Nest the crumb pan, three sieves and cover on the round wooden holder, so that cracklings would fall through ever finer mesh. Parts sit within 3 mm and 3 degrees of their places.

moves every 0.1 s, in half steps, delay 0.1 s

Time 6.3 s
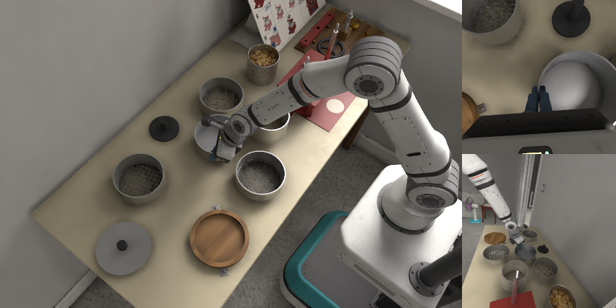C559 R494768411460591505514500599004e573643389

R516414463502478499500
R518416443502474499500
R520434421500474500500
R519454407500474500500
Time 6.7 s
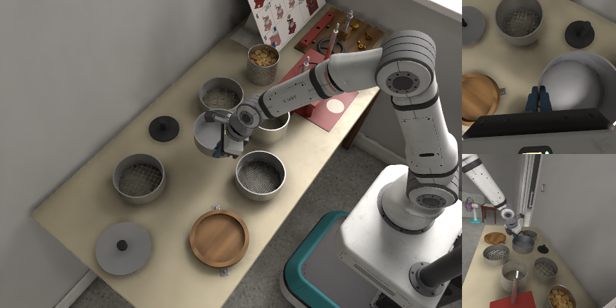C559 R497751402459591500498500600004e584634384

R517476395500478500500
R514492392500480500500
R514506392500482500500
R511514392500484500500
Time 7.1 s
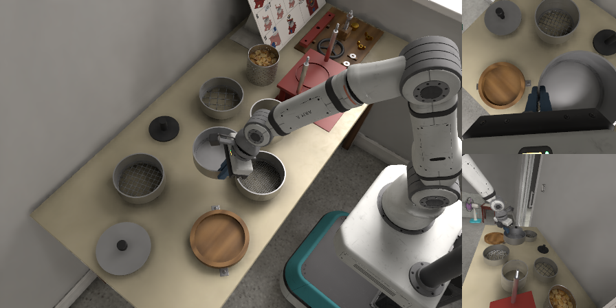C559 R500747380460591493483500598004e591630375

R511522392499486498500
R511524392500484500500
R513526393500484500500
R511526395500484500500
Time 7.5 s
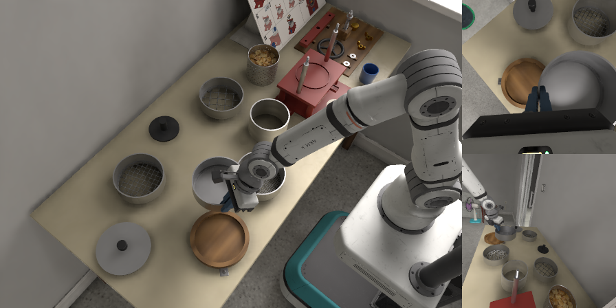C559 R502752358461591489472500596004e590630368

R511530397500486500500
R510532403500486500500
R510532421500490500500
R505528444
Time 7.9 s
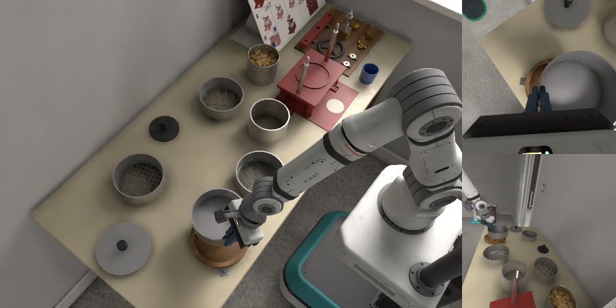C559 R505758337463592485462500592004e586632359

R501522470
R498516488
R499512498500502500500
R497510500
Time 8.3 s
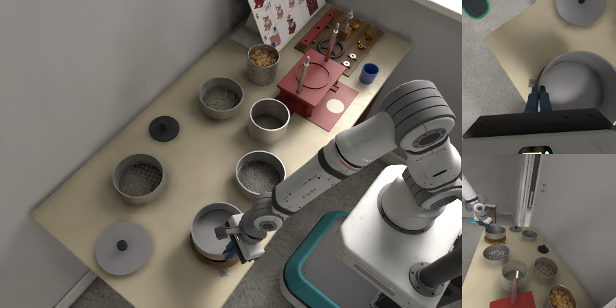C559 R505763331463592484461500592004e582635355

hold
hold
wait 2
R501500502
R503504500501500502500
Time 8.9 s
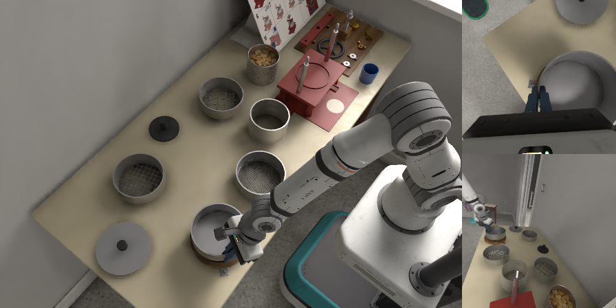C559 R505764331463592485462500593004e581636354

R503508500
R504510499501500502500
R504510499503502503500
R503510500
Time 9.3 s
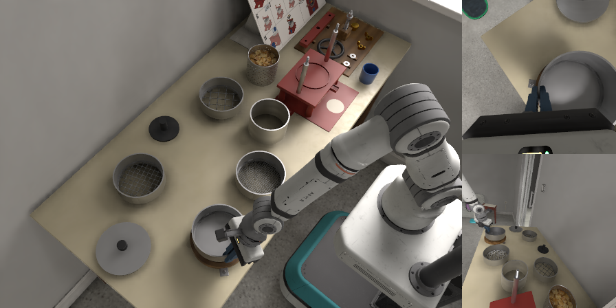C559 R505766331462591485462500593004e580636354

R501512502
R498512501500502500500
R498510501
R500508500500502500500
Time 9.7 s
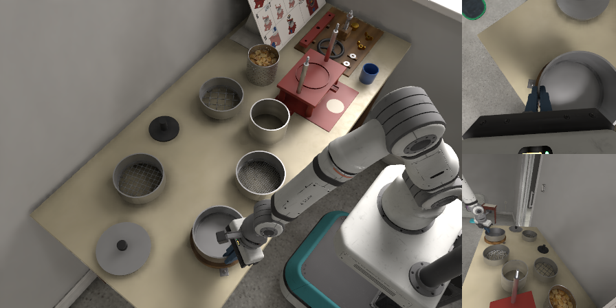C559 R505768330462591486464499593004e579637353

R501508502
hold
hold
hold
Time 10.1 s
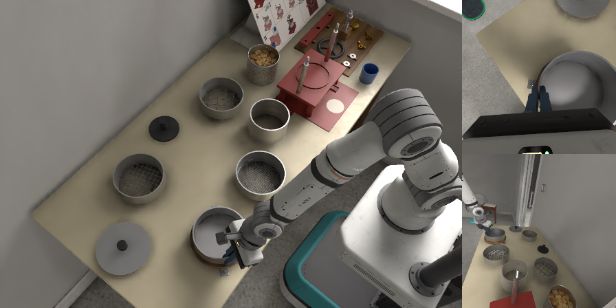C559 R505769330462591486464499593004e578638353

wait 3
R501500504
hold
hold
R501502502
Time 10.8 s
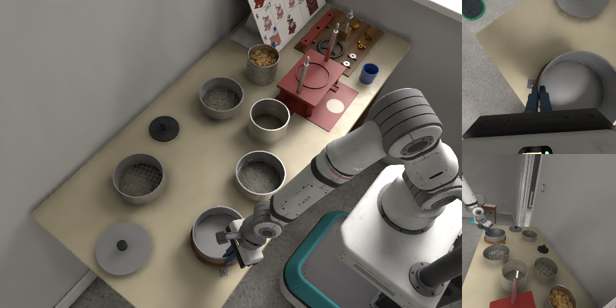C559 R505769331462591486464499593004e578638353

R501502502500500500522
hold
hold
hold
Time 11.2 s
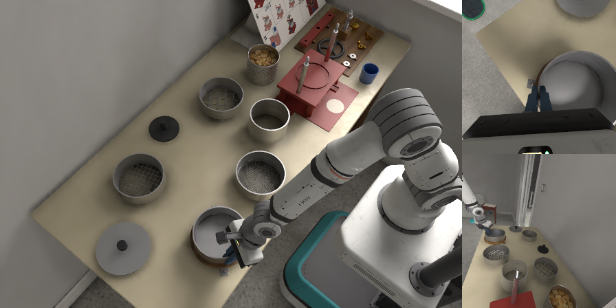C559 R505769331462591486464499593009e578638353

hold
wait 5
R499500498
R499498498
hold
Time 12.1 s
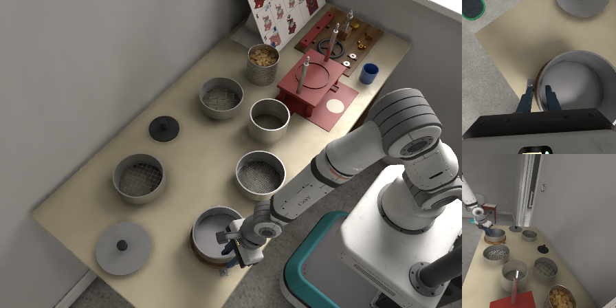C559 R505769331462591486464499593026e578638353

hold
hold
R502486499500498500500
R501468502500494500500
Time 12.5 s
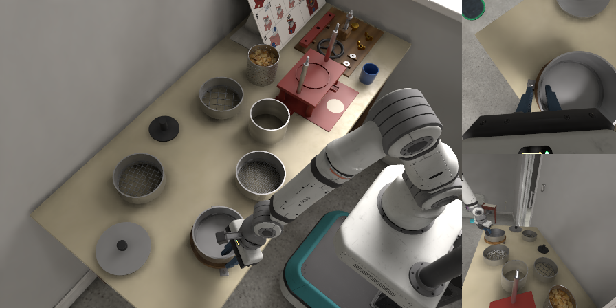C559 R505769331462591486464499593026e578638353

R508448516500492500500
R518440537500496500500
R532448567500508500500
R543466589500520500504
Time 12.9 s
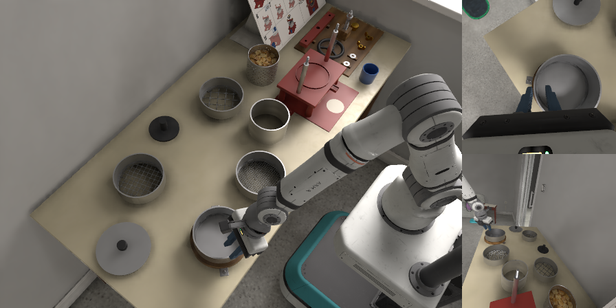C559 R508759336462591485461499592026e585633357

R549482602499526498500
R549490605500530500505
R548494608500532500500
R550500607500532500500
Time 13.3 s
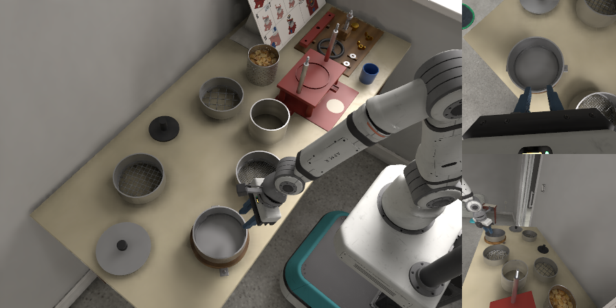C559 R517754356460591492479500598031e596627365

R546508599502532499500
R540514586502532499500
R527520558500526500500
R515522534500518500500
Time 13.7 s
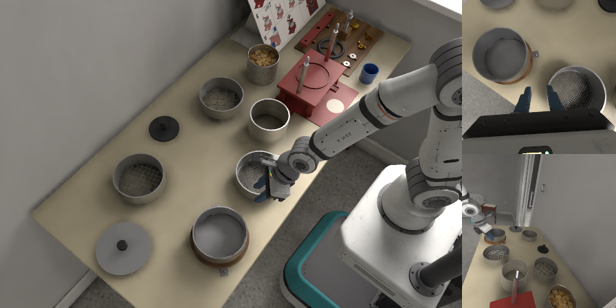C559 R526755375459591500502500600031e603625370

R506518516
hold
hold
hold
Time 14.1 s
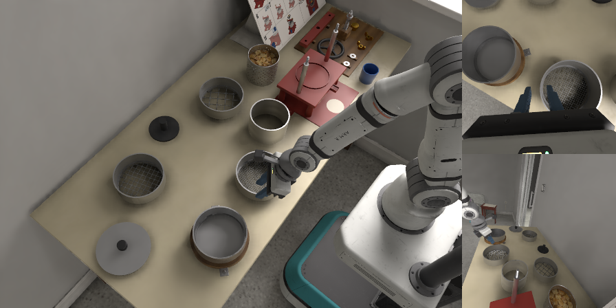C559 R527758378459591503507500600031e601625371

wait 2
R500510503500504500500
R497524505500508500500
R494540505500512500500
R491548505500514500500
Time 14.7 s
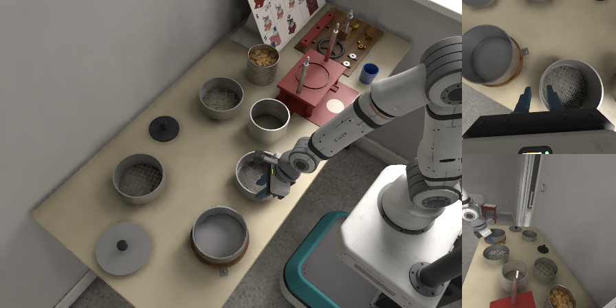C559 R527760379460591504510500600031e598626372

R493544504500514500500
R494534502500510500469
R497524500500506500500
R497520500500504500500
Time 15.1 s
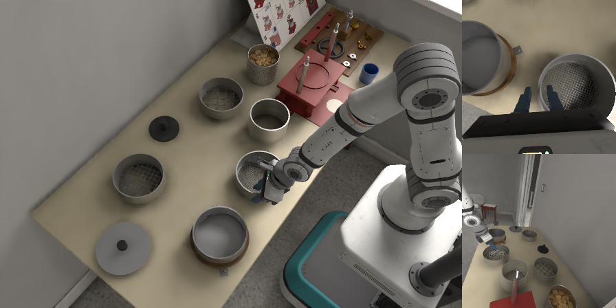C559 R526769379460592508519500598031e588631372

hold
hold
hold
hold
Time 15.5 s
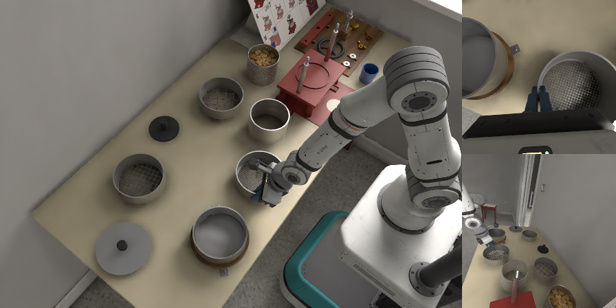C559 R525772379461592508520500598004e585632372

R500500500
hold
hold
hold
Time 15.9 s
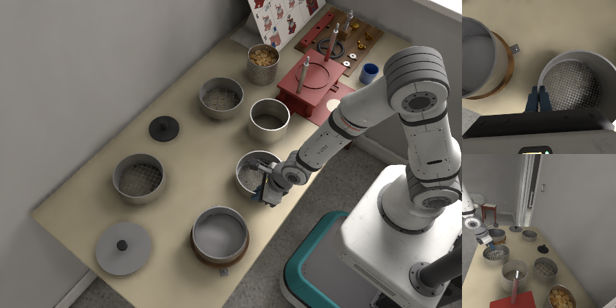C559 R525772379461592508520500598003e585632372

R502486499498498501500
R503470497498492501500
R505448491501484502500
R506434482503478500500
